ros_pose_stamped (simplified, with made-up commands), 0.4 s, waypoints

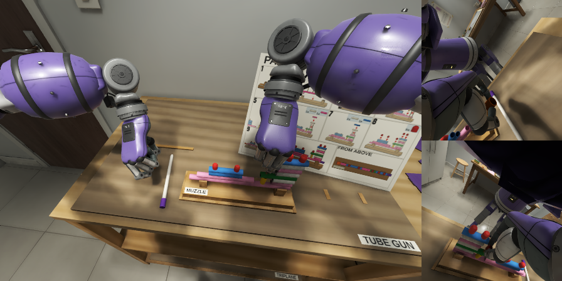R 418 24 144, 0 0 -100, -98 -19 1, 2, tips 15 34 125, 16 57 126, 7 45 63, -10 43 55. L 328 284 73, 21 -32 -92, 93 36 8, 7, tips 17 -31 106, 18 -61 108, 7 -45 63, -10 -43 56. Base. Head 28 46. Camera 174 38 433, 61 33 -72, 47 -88 0
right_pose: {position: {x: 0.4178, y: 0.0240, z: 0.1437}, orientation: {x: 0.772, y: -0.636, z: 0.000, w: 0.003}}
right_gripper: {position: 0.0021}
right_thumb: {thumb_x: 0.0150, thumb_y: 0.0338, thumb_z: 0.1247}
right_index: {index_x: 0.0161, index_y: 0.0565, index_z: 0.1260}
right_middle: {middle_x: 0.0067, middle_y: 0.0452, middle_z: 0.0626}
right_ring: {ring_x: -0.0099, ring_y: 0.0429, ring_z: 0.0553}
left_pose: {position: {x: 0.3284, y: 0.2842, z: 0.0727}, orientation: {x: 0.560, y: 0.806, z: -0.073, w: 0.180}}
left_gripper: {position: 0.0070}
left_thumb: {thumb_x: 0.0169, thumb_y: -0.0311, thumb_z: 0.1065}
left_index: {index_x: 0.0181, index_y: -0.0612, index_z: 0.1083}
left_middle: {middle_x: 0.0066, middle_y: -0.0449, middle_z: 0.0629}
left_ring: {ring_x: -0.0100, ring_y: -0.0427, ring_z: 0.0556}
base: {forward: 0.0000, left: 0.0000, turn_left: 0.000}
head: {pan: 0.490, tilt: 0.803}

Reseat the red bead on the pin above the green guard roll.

right_pose: {position: {x: 0.4159, y: 0.0241, z: 0.1377}, orientation: {x: 0.772, y: -0.636, z: -0.003, w: 0.011}}
right_gripper: {position: 0.0005}
right_thumb: {thumb_x: 0.0159, thumb_y: 0.0433, thumb_z: 0.1220}
right_index: {index_x: 0.0171, index_y: 0.0469, index_z: 0.1227}
right_ring: {ring_x: -0.0099, ring_y: 0.0425, ring_z: 0.0556}
left_pose: {position: {x: 0.3283, y: 0.2839, z: 0.0728}, orientation: {x: 0.560, y: 0.806, z: -0.073, w: 0.180}}
left_gripper: {position: 0.0000}
left_thumb: {thumb_x: 0.0168, thumb_y: -0.0358, thumb_z: 0.1037}
left_index: {index_x: 0.0199, index_y: -0.0525, index_z: 0.1040}
left_middle: {middle_x: 0.0066, middle_y: -0.0449, middle_z: 0.0628}
left_ring: {ring_x: -0.0100, ring_y: -0.0428, ring_z: 0.0555}
base: {forward: -0.0004, left: 0.0000, turn_left: 0.000}
head: {pan: 0.487, tilt: 0.803}
